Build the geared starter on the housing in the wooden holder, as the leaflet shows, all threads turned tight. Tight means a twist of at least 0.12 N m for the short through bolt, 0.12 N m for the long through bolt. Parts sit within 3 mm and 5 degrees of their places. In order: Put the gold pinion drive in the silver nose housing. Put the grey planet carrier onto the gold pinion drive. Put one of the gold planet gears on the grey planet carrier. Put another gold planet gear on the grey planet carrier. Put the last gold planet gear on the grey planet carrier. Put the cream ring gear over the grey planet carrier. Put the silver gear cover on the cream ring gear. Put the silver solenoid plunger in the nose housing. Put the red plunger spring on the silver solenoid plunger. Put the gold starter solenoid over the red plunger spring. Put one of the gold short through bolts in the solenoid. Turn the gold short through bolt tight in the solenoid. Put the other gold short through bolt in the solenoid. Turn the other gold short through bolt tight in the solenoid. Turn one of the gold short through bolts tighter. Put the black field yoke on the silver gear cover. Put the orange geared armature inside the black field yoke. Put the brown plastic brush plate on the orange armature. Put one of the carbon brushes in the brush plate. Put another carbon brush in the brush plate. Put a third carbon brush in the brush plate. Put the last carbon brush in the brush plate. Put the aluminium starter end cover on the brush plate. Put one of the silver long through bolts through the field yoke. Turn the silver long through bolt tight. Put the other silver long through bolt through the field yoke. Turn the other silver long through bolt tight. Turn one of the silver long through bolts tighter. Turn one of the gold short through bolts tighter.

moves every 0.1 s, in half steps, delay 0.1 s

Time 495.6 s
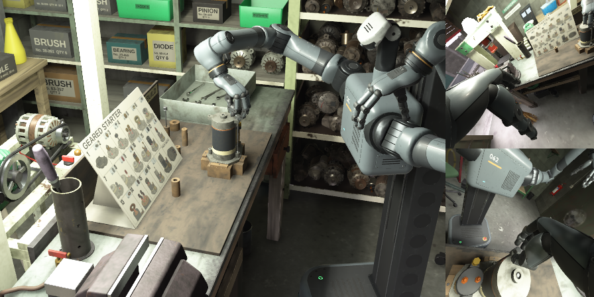C530 R513712665503600497575496434020t517529624i525564624m506565625r487540567e551674742 L594656546500600500600500508096t517513622i529394623m506393625r482393621e659685535

Rt500501500i500501500
R500500502t500506500i500496500m500495500
hold
Rt500506500m500495500
Rt500506500i500496500m500495500
R500500500500510500500t500505500i500496500m500495500
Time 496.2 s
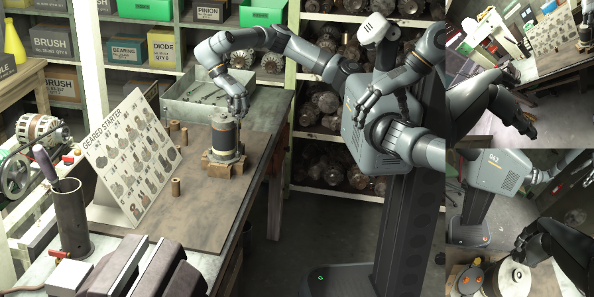C530 R513712665503600498575496433011t517534624i525561624m506560625r487540567e551674742 L594656546500600500600500508096t517513622i529394623m506393625r482393621e659685535

R502500500500528500500t500504499i500499500m500498499
R502500502500560500500t501508497i500497499m500497498r500500498e539484547
R502500502500588500500t502514495i500496498m500495497r500500497
R504500500498602500500t502514495i500495498m500494497
R504500500498604502500t502514496i499493498m500492497r500500497e578472561
